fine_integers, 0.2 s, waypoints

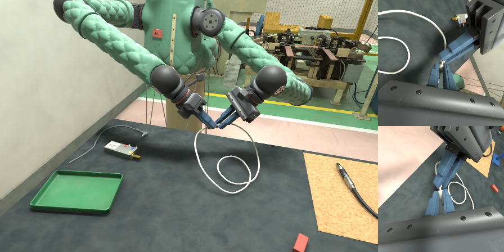R 698 448 120, -21 69 -69, 59 65 47, 12. L 678 478 120, 21 -62 -76, -60 -69 41, 11. Camera 1392 646 534, -80 -32 -51, -38 92 2
69792,44811,11950,-7150,-24538,-9135,1213,67772,47768,11965,24004,-7174,5365,1119

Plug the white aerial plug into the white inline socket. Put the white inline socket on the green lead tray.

69559,44981,11946,-7138,-24510,-9135,0,67505,48005,11985,24018,-7133,5349,0
